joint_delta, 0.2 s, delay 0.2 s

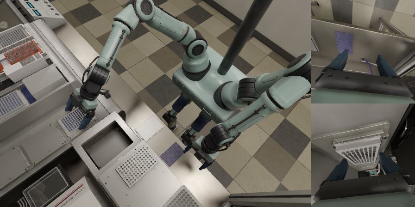R joints 26 33 39 87 -76 33 45, 588 -231 963, 67 0 -74, 0 100 0, 94. L joints -52 10 -56 136 -35 17 26, 305 211 875, 28 0 -96, 0 100 0, 84. Torso joints 305. Camera 582 174 1698, -35 -29 -89, -74 66 7

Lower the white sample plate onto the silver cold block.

R500500500500500500500493
